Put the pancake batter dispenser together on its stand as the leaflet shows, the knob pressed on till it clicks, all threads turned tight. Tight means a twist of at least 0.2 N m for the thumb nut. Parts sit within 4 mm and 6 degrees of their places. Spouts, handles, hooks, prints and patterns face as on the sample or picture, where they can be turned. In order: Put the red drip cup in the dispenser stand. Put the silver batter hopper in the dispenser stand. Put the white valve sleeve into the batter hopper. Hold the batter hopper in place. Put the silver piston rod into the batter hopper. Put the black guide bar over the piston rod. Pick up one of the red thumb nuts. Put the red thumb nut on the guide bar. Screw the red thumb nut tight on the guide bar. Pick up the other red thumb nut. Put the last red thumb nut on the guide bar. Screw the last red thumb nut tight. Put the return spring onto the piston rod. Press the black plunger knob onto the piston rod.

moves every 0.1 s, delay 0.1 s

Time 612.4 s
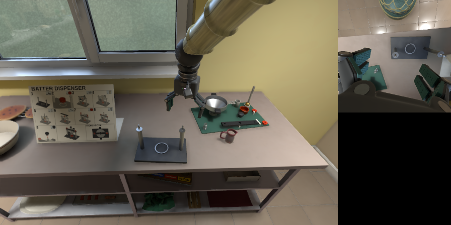C539 R511598373500600499406500534112e545467283

hold
B505500500
B518500500
B533500500
B542500499
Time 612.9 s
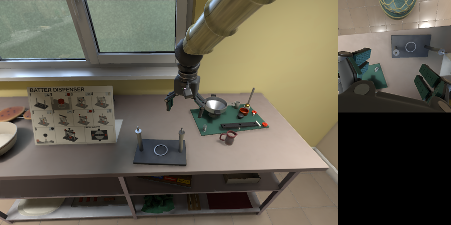C539 R511597373500600500406500534112e545467284

B543500499
B535500500
B521500500
B508500504
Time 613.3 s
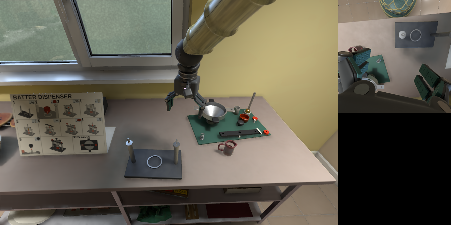C539 R511598373500600499406500534112e545467282

B501500517
B500500535
R498501501 B500500550
R498501502 B500500559
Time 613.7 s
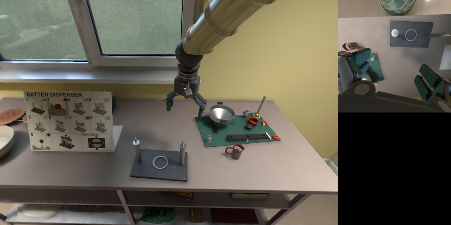C539 R511598373500600499406500534112e545467283

R498500500 B500500561
B499500557
B499500547
B500500532
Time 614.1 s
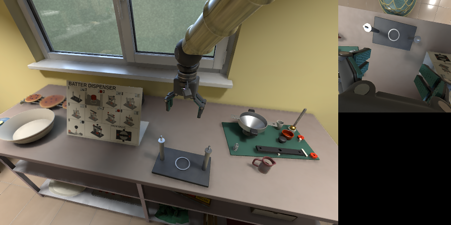C539 R510598373500600499406501534112e545467283

B500500515
R503499499
hold
hold
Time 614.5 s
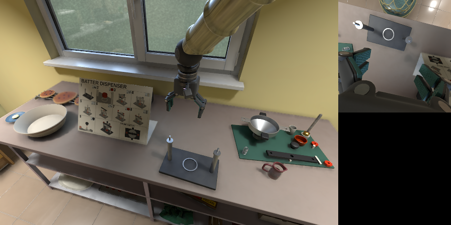C539 R511598373500600499406500534112e545467283

hold
R510501501
R523501502
R537502503500501500500
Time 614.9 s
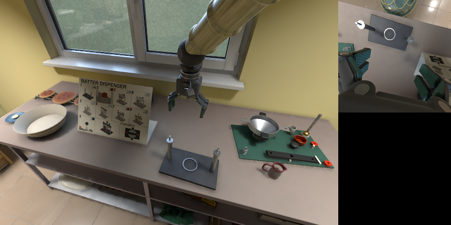C539 R516598373500600499406500534112e548467283

R547503504500502500500
R551504505
R552504505500501500460
R552505505500501499460
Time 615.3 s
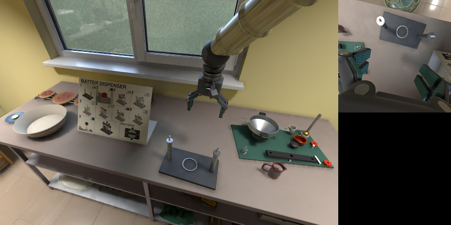C539 R537600375499600499407500536110e561468283

R552505505501501499460e530504500
R552505505501502499500e532505500
R552505505e529507500
R552506505500501500500
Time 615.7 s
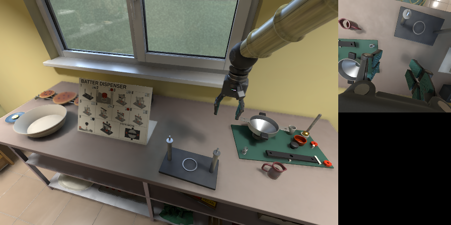C539 R561602377500600500408500538070e575470283

R551507505500501500500
R551507505500502499500
R551508505
R551508505500501499500
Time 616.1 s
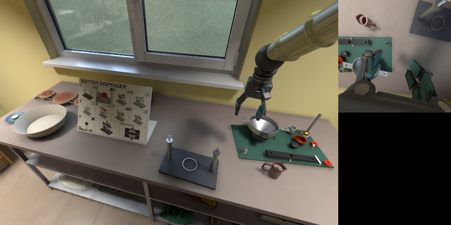C539 R583605379500600500408500540070e587475283

R552509505
R551510505500502500500e530514501
R550510505e530516502
R551511505500501499500e526516502
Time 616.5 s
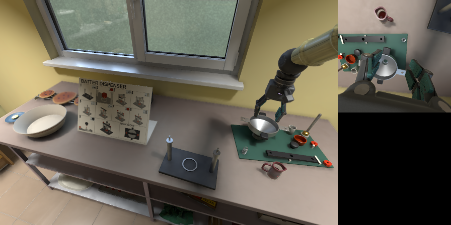C539 R606610381499600499409499542071e601481284

R550512505501501499500e525517503
R550513505501501499500e525518503
R550515505500502499500e525520504
R549517505e524522505
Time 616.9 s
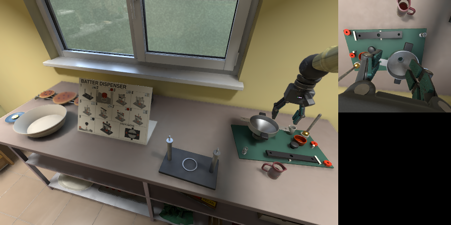C539 R629616383500600500410500544070e612490285

R548518504500501500500
R547520504
R545523505501501499500
R543528505
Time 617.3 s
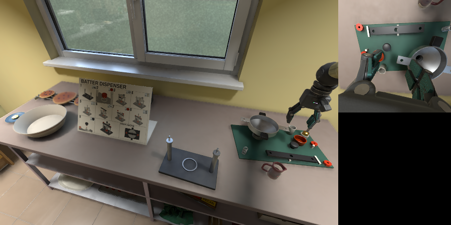C539 R650625385499600500411500545071e623502288

R540532504500501499500
R532538503
R522540502
R511533501501501499500
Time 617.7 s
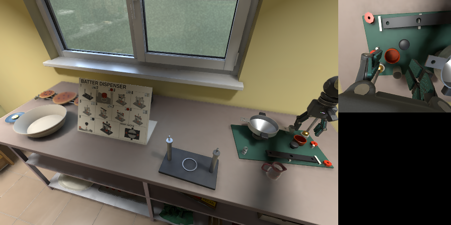C539 R665641386500600499411500546071e630516293

R502521501
R498510500
R498503500
R499501500500500500500
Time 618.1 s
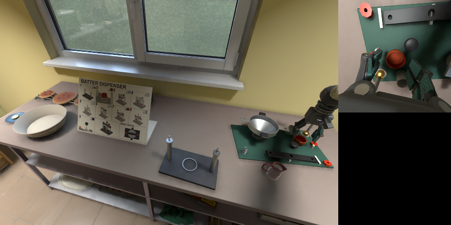C539 R666647387500600500411500547071e631519295

hold
hold
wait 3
R498499500
hold
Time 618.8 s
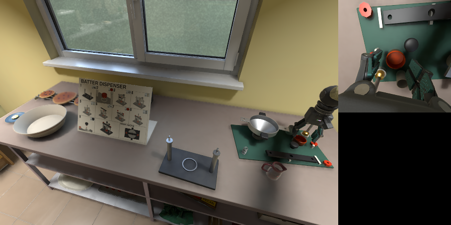C539 R666648387500600500411500547070e630519295

hold
hold
R498506500e503505500
R497513501
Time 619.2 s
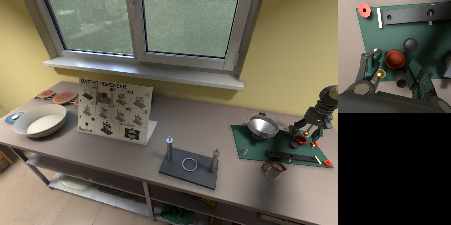C539 R665648387500600500411500547070e631520295

R498514500
R499511500
R499509500
R499508500
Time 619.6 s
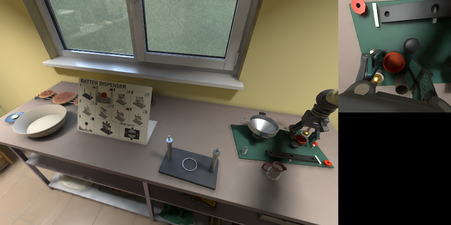C539 R665653387500600500411500547071e631523297

R500506500
R500504500
hold
hold
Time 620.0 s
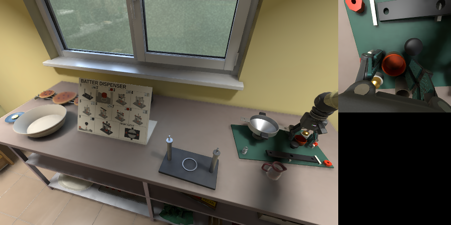C539 R665656387500600500411500547071e631524298

R499499500500500500481
hold
hold
hold
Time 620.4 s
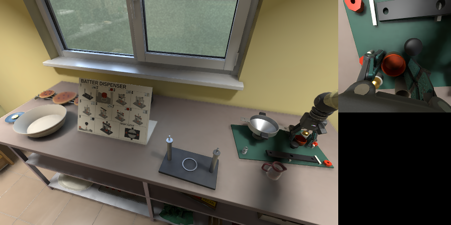C539 R665656387500600500411500547053e631524298

R500500500500500500497
hold
hold
hold
R499488500
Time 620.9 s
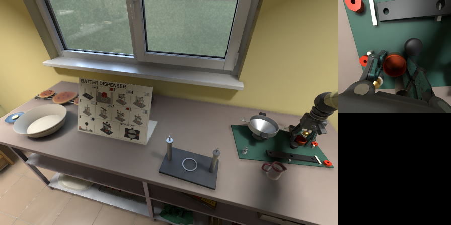C539 R665656387500600500412500547053e632524298

R499475499
R496459499
R491449498
R477447495e488462482
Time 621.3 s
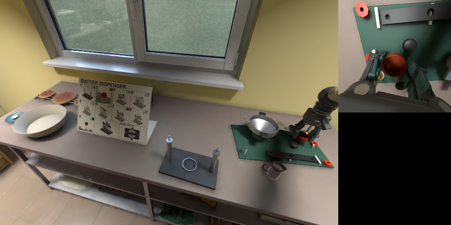C539 R663643387500600500411500547053e629514293

R462452491
R451457488
R446463487
R442467486
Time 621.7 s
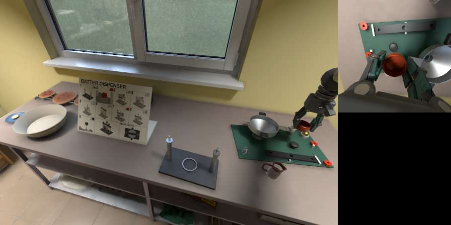C539 R647623382501600501412500547053e619495285

R440472486
R438476486e471469486
R437478485
R438481485
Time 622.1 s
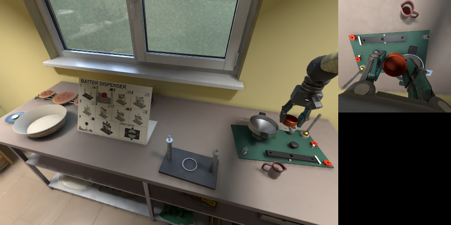C539 R621611376501600500412501547053e605480279

R437483485
R435486485
R435489484e468481492
R435492484
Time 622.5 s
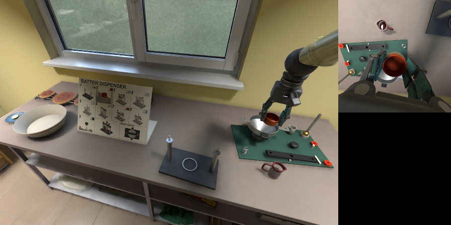C539 R593604370501600500412501547053e589470275

R435494485
R433498485
R433501484500501501500
R435506484
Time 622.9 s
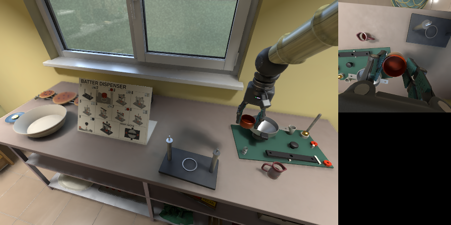C539 R565602363501600500412501547053e571464273

R436511485e466497504
R437518485
R440525486
R446535488
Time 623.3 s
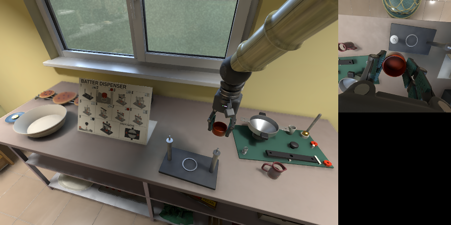C539 R537608356501600500412501548053e553463276

R454545489
R467553492
R480554496
R490542498e497523531
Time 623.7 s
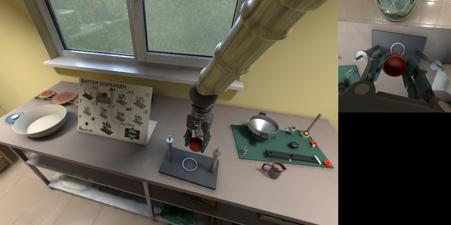C539 R520628352501600500412501548053e539472290

R496526499500500501500e510516521
R499513499
R500505499
R499501500
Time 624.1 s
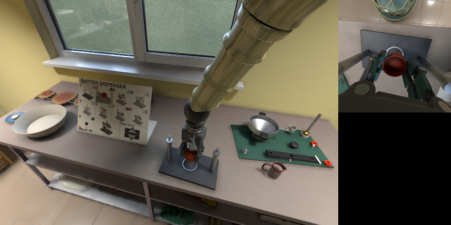C539 R518638352500600500412500548053e541476296

hold
R501500500
hold
hold
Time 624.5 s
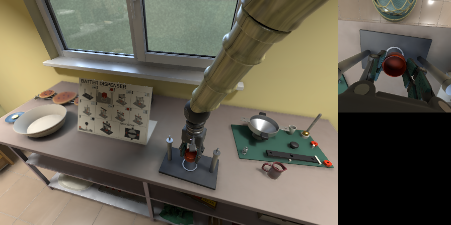C539 R518639352500600500412500548053e541477296

hold
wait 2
R501500500
hold
hold
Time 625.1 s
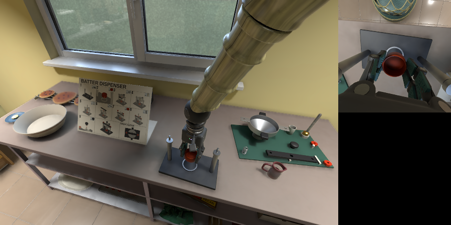C539 R519639352500600500412500548053e542477296

hold
R500508500499500499500e501506507
R500516501499500498500e501511514
R500519501e504513516
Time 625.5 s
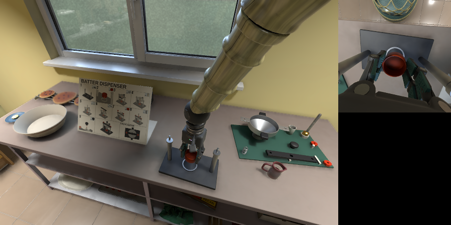C539 R519642352501600499412502548053e542479299

R500518501e506513515
R500518500e502513513
R500517500
R500515500
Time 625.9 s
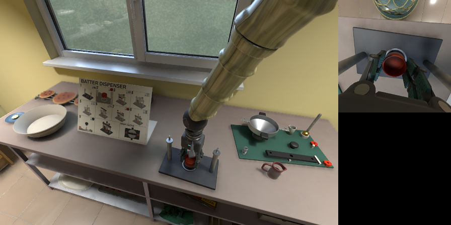C539 R519650352502600499412502548053e543485305

R500511501
R500507500
R500504500e503503504
Re505502502
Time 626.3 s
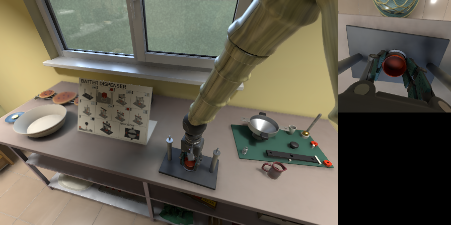C539 R519654352502600499412502548053e542487307

hold
hold
hold
R500500500500500500513
hold
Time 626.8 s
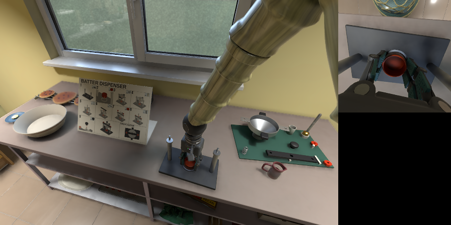C539 R519654352502600499412502548054e543487307

hold
hold
R500494499
R500484499
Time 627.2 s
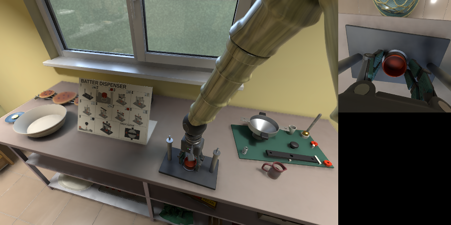C539 R519653352502600499412502548066e543487307

R500470500
R501457500
R504449501e524472469
R508447502
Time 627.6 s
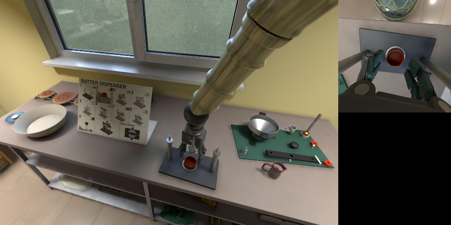C539 R520636353502600500412502548066e550476296

R514449503
R519451505500499501500
R525455507
R533460509499499501500e539491477
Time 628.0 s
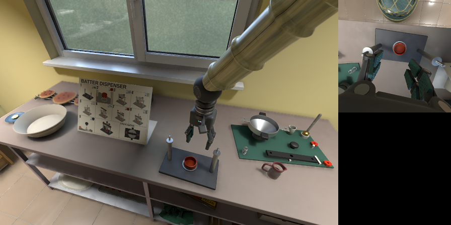C539 R528614355501600500412501547066e563467282

R539467512499498501482e542496481
R545476513e539500485
R548484513500499500500e535503490
R550491513500498500500e534506494
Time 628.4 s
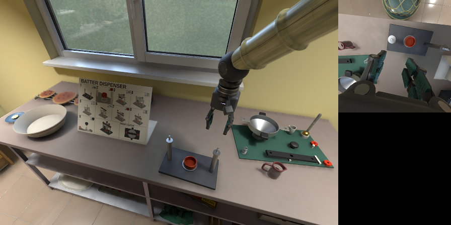C539 R547602360499600499411500545048e580467274

R552498515500498499500e532509498
R551504515500498499500
R550508514
R549512513500499499500
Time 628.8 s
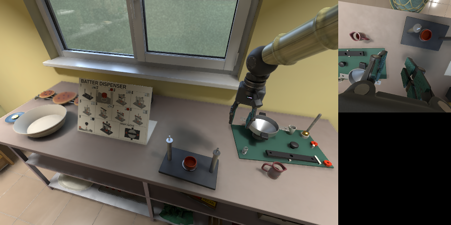C539 R570603366499600499409500542048e594472274

R549515514501498499500e528518507
R548519514
R548523513500498500500
R544526512
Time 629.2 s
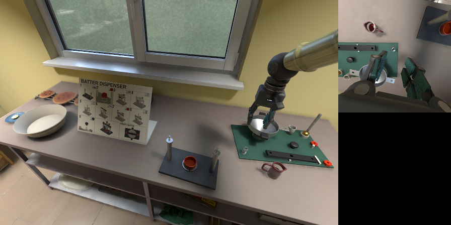C539 R591611372499600499408499539048e607481277

R540530512500499499500
R535533511501499499500e519524514
R526532507501499499500e515521513
R512525503e506514511
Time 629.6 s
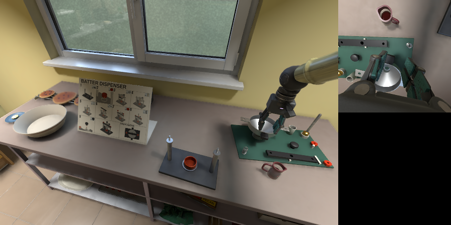C539 R607625376499600499407500538048e616491283

R502515501
R498507500
R499502500
R500501500
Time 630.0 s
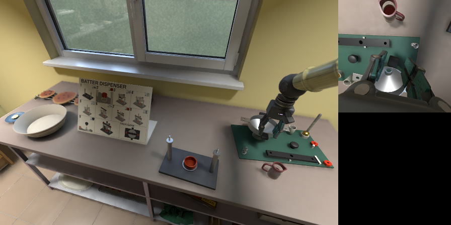C539 R608630376500600499407500538048e616493285

hold
hold
hold
hold
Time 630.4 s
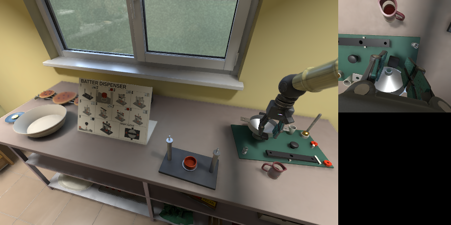C539 R608630376500600500407500538048e616493286

R500508500
R500515500
R500516501
R500513500
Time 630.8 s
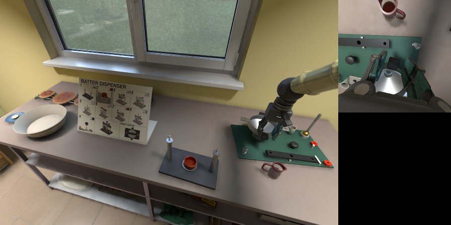C539 R608635376500600500407500538048e616495288

R499515499
R499517500
R499513501
R499506500
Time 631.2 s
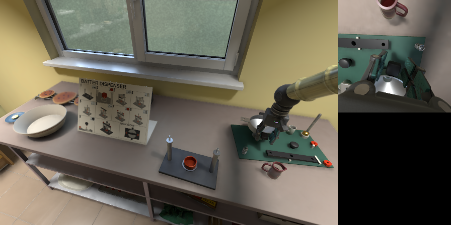C539 R608641376500600499407500538048e616498291

hold
hold
R500500500500500500460
R500500501500500500460
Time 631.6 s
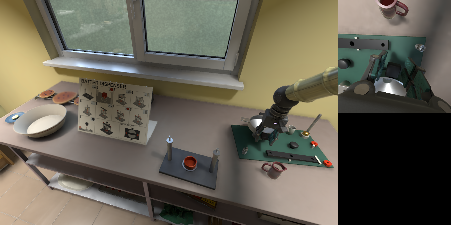C539 R608642376500600500407500538045e616499292

R500500500500500500460
R500499500500500500469
R500497500
R499489500e502496494
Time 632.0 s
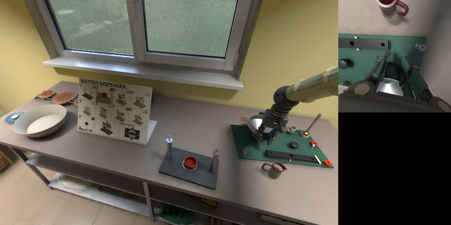C539 R608642376500600499407500538031e616499291

R498478500
R496466498
R491460495
R479461490500499499500
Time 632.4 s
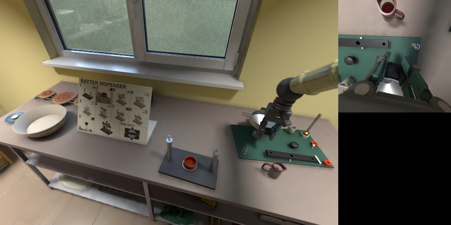C539 R606629375500600499407500538031e615492285

R467466484e485474481
R460472481500499500500e483475482
R457476480e480475484
R456479479e478476485
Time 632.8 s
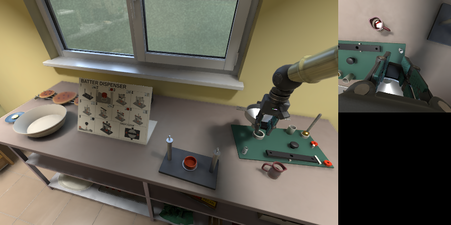C539 R590616368500600499407500537031e607480278

R455481479501499500500e478478486
R454484478e477480487
R454485477
R454487478500499500500
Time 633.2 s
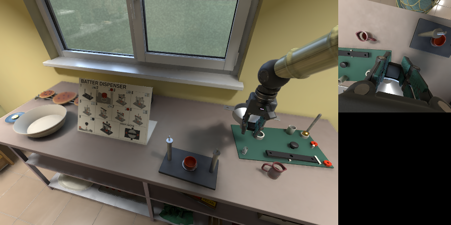C539 R570609358500600499407501536031e596471272

R453488478
R453490478
R453491477e477488491
R452493477500499501500e478489491
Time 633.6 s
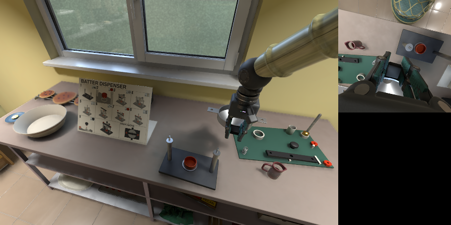C539 R550605348501600499406501535031e584464268

R453495478e474490493
R452497478e471490494
R452501477501499500500e470491497
R453506478e469494500
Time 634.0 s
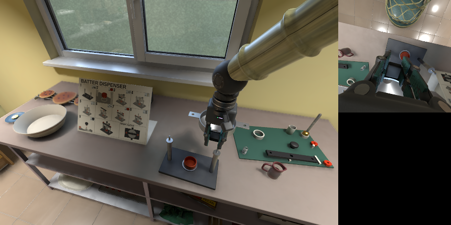C539 R529604338501600499406501534031e571460266

R455512479e467497504
R463521483500499501500e468502511
R473527487e471505517
R486525493e480507517
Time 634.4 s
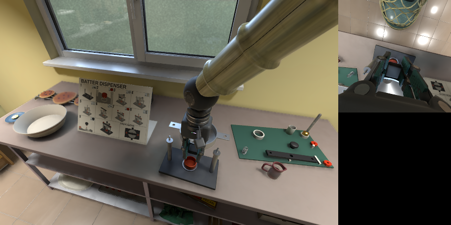C539 R512612331500600499405501532031e557460271

R496520498e487506513
R500511500e493504507
R500504500e496501502
R499500500e497500500
